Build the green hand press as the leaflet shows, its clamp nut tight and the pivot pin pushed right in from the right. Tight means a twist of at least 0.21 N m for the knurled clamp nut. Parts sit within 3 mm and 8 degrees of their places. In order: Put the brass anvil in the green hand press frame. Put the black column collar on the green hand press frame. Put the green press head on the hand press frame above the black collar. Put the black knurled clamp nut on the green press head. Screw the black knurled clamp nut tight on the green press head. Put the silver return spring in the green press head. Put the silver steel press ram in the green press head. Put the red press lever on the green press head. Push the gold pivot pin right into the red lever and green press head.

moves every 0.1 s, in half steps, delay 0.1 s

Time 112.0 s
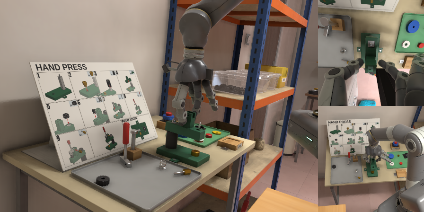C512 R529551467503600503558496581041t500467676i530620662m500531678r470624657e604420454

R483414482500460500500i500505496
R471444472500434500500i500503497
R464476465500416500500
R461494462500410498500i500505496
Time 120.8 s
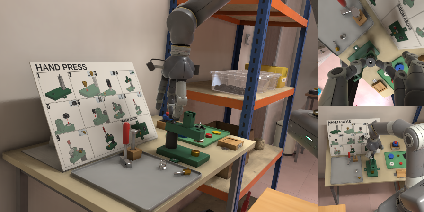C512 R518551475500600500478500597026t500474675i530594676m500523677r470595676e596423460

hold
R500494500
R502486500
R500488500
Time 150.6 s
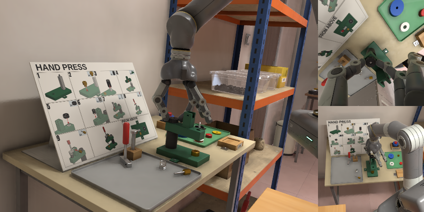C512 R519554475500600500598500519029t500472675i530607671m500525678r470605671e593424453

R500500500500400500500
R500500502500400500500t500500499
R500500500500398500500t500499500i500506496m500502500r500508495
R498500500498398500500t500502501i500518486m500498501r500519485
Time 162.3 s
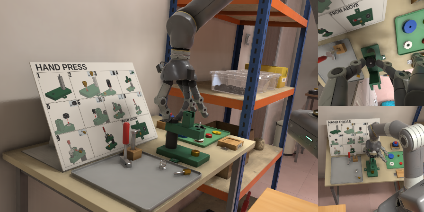C512 R518554475500600500584500554026t500474675i530613666m500523678r470610669e593424455

Ri500492505r500501499
Ri500492505
Rt500504499i500497502m500493498r500503498
R502500498t500501500i500503498m500499500r500501499
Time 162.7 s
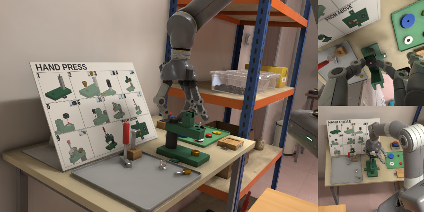C512 R519554475500600500587500550026t500474675i530603672m500523678r470603673e594424455

R502500498502494498500t500499500i500506496m500501500
R507500495502476498500t500497500i500505497m500502500
R515504490502458498500t500496500m500504500
R525506482503444495500t500494500i500504498m500507500r500509494
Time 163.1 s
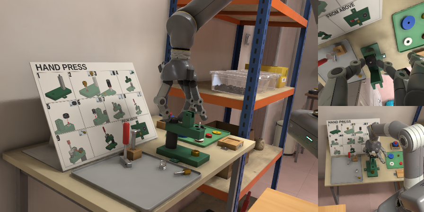C512 R519554474501600500582499557029t500472676i530606670m500525678r470599676e594424455

R540512469503446495500t500493500i500510494m500507500r500516490
R559522454502470498500t500496500i500512491r500522485
R567526449502490500500i500511491
R558522456i500508493r500509493
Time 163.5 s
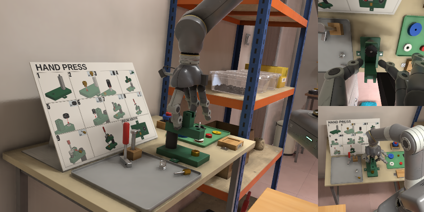C512 R528557468503600503559496581043t500465676i530616664m500531678r470609669e598422453

R540516471t500507500i500506495m500493500r500508492
R518508487t500512500m500488500
Rt500512500m500488500r500506495
Rt500502499i500500501m500497498r500502498
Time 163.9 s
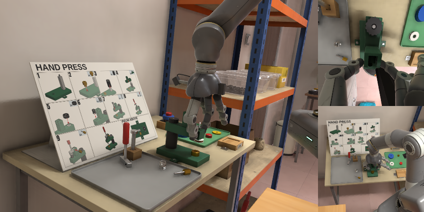C512 R537561461502600504558496582034t500469676i530624657m500527678r470621659e603420451

Rt500507497i500495505m500489495r500497503
Rt500514494i500493506m500478490r500493506
R503500504t500517493i500491508m500475489r500492506
R508498511t500520493i500491507m500474489r500492506
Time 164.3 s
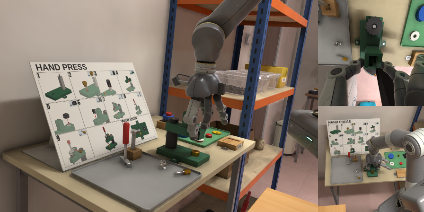C512 R537561461503600504558496581029t500471676i530620661m500523677r470621660e603420451

R513498516i500493505m500474490r500492506
R515498520m500476491r500492505
R516498522i500495503m500478491r500492505
Ri500495503m500480492r500492505
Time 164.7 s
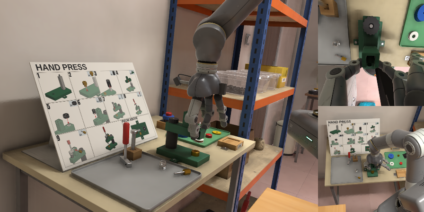C512 R538561462502600503557496582028t500468676i530611668m500519676r470612667e604420451

Ri500495503m500479490r500492505
R508500513i500494503r500492505
Ri500495503r500491504
R506500509t500515496i500498501m500488495r500497502
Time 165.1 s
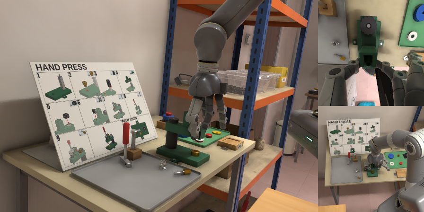C512 R539561463502600503557497582028t500466676i530605672m500517676r470602673e605420451

R498500498t500503499i500503499m500498499r500503498
R485498496t500499500i500504498m500502500r500506497
R467490511t500498500m500503500
R446480531500498500500t500497500m500503500
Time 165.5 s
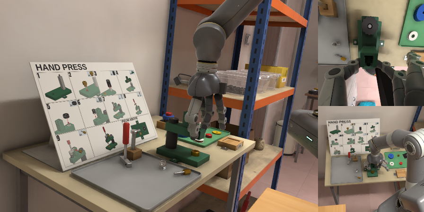C512 R538561463502600503558496582031t500465677i530606672m500519676r470601673e604420451

R430474546500494500500t500494500i500504497m500508500r500505497
R428476546498482500500t500499500i500505496r500507496
R445484537496462503500t500503500i500506495r500508495e474512528
R466492526496450503500t500505500i500510493m500503501r500511492e488508526
